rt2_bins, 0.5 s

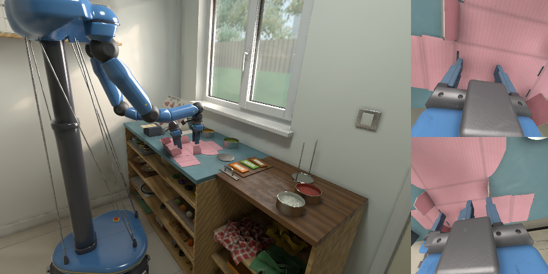R 588 -106 907, 1 6 -100, -5 -100 -6, 30. L 517 26 837, 21 -1 -98, -4 -100 0, 74. Base. Camera -41 -1307 1416, 48 81 -33, 87 -49 5

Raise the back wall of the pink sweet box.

0 137 107 130 117 129 128 180 128 128 128 128 128 128 54 128 128 128
